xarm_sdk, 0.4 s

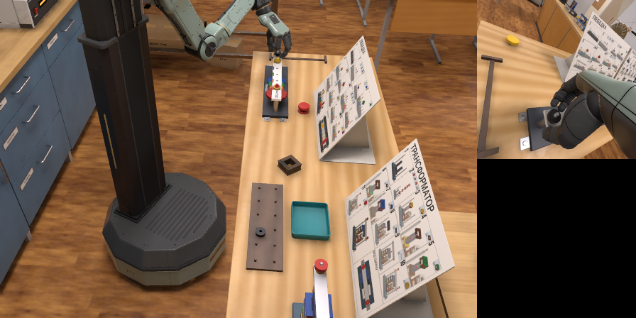R 299 501 101, 0 1 -100, 97 -24 0, 45, tips 21 22 149, 31 86 150, 8 87 150, -13 48 79. Base. Camera 983 -1143 1053, -35 66 -66, 88 48 2
arm.set_servo_cartesian([298.8, 501.4, 101.5, -180.0, -0.7, 76.0])
arm.set_gripper_position(332)
arm.move_thumb(20.8, 22.4, 148.7)
arm.move_index(30.7, 86.1, 150.2)
arm.move_middle(8.4, 86.7, 149.8)
arm.move_ring(-13.3, 48.2, 79.1)
base.move(0.0, 0.0, 0.0)

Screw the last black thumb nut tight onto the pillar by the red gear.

arm.set_servo_cartesian([301.5, 501.6, 100.4, -179.8, -0.5, 76.2])
arm.set_gripper_position(306)
arm.move_thumb(18.8, 25.4, 148.6)
arm.move_index(30.6, 85.9, 150.2)
arm.move_middle(8.5, 86.0, 149.9)
arm.move_ring(-13.3, 48.2, 79.5)
